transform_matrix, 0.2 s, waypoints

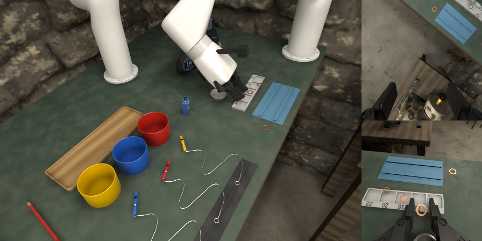R 276 43 36, 36 62 -70, 86 -51 0, 28. L 453 324 229, 6 -15 -99, -100 2 -7, 89. Camera 834 -130 470, -72 0 -69, 8 99 -9
right matrix: 0.357 0.860 0.365 0.276 0.598 -0.510 0.618 0.043 0.717 -0.002 -0.697 0.036; gripper: 0.028
left matrix: -0.034 -0.997 0.063 0.453 -0.988 0.024 -0.151 0.324 0.149 -0.067 -0.987 0.229; gripper: 0.089

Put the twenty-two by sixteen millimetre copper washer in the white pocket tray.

right matrix: 0.357 0.860 0.365 0.275 0.598 -0.510 0.618 0.043 0.717 -0.002 -0.697 0.034; gripper: 0.018
